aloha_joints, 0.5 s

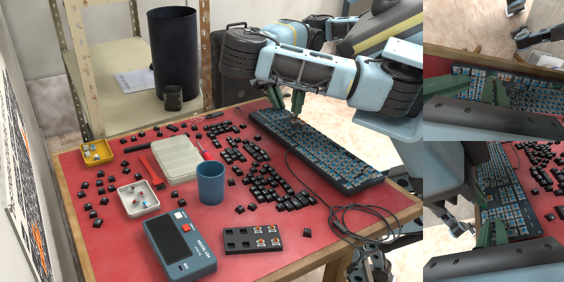R joints 114 18 -86 92 124 -75 101, 403 51 788, -59 45 -67, 57 82 5, 10. L joints 137 20 -97 130 98 -89 164, 340 71 801, 1 15 -99, -82 56 7, 6. Torso joints 257. Base. Camera 70 1089 1346, 41 -73 -54, -88 -48 -2
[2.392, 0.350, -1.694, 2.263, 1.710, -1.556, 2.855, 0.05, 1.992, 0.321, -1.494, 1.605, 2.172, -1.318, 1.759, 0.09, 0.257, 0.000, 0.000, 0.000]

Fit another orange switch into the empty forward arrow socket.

[2.383, 0.351, -1.702, 2.263, 1.696, -1.552, 2.854, 0.00, 1.986, 0.318, -1.508, 1.604, 2.152, -1.308, 1.759, 0.09, 0.257, 0.000, 0.000, 0.000]
